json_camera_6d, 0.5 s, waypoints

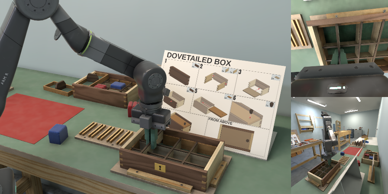R 18 146 1116, 2 91 42, 89 17 -42, 5. Base. Camera 1504, -2 -91 -42
{"arm": {"position": [0.018, 0.146, 1.116], "rotation": [0.451, -0.383, 0.806, 0.892, 0.173, -0.417], "gripper": 0.005}, "base": [0.000, 0.000, 0.000]}

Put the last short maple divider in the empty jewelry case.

{"arm": {"position": [0.018, 0.163, 1.124], "rotation": [0.451, -0.383, 0.806, 0.892, 0.173, -0.417], "gripper": 0.000}, "base": [0.000, 0.000, 0.000]}
